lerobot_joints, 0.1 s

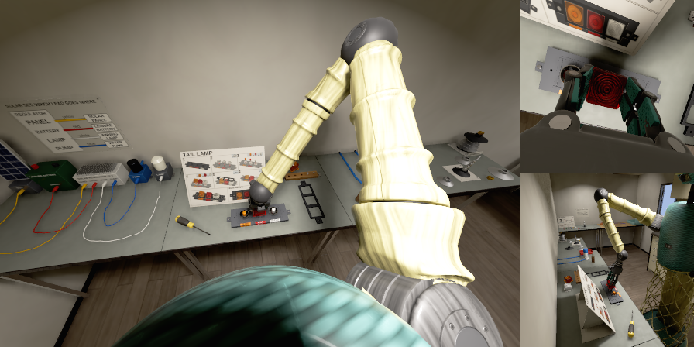R joints 121 28 23 135 -134 -48 -46, 562 -199 103, 35 -9 -93, -24 -97 0, 55. Torso joints 808. Base. Head -22 46. Camera 125 -30 807, 64 -26 -72, -37 -93 0
{"j1.pos": 120.7, "j2.pos": 27.6, "j3.pos": 23.0, "j4.pos": 134.9, "j5.pos": -134.3, "j6.pos": -47.7, "j7.pos": -46.1, "grip.pos": 49, "t1.pos": 807.9, "forward.pos": 0.0, "left.pos": 0.0, "turn_left.pos": 0.0, "pan.pos": -22.0, "tilt.pos": 46.1}

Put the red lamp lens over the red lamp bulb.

{"j1.pos": 119.3, "j2.pos": 27.6, "j3.pos": 23.2, "j4.pos": 134.4, "j5.pos": -135.5, "j6.pos": -48.3, "j7.pos": -45.9, "grip.pos": 44, "t1.pos": 807.4, "forward.pos": 0.0, "left.pos": 0.0, "turn_left.pos": 0.0, "pan.pos": -21.9, "tilt.pos": 46.1}
